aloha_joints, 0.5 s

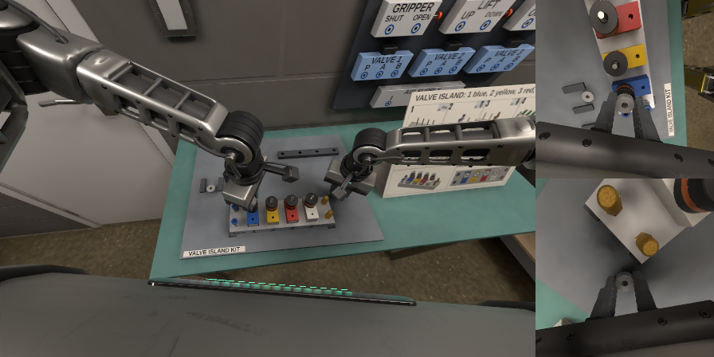R joints 84 45 -116 110 -106 63 -89, 376 -188 847, 0 0 -100, 36 93 0, 24. L joints 95 24 -113 124 -98 70 -7, 299 59 932, 0 0 -100, -95 30 0, 25. Torso joints 470. Base. Head 4 57. Camera 110 5 1330, 54 4 -84, 7 -100 0
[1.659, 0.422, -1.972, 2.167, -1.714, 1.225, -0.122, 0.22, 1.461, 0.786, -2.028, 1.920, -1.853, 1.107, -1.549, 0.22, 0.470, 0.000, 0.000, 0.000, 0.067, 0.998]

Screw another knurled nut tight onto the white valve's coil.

[1.710, 0.396, -2.036, 2.164, -1.698, 1.159, -1.303, 0.00, 1.454, 0.782, -2.030, 1.913, -1.858, 1.101, -1.548, 0.01, 0.474, 0.000, 0.000, 0.000, 0.067, 0.998]
